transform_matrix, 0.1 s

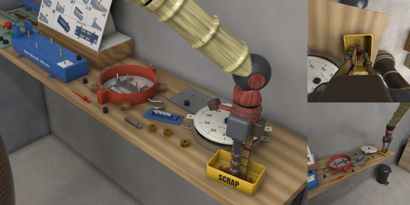R 498 -580 30, -1 0 -100, -100 -4 1, 15. Camera -236 -845 723, 68 48 -55, 58 -82 0
matrix: 0.044 -0.999 -0.005 0.498 -0.999 -0.044 0.003 -0.580 -0.003 0.005 -1.000 0.030; gripper: 0.015

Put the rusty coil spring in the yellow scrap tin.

matrix: 0.044 -0.999 -0.005 0.498 -0.999 -0.044 0.003 -0.580 -0.003 0.005 -1.000 0.027; gripper: 0.010
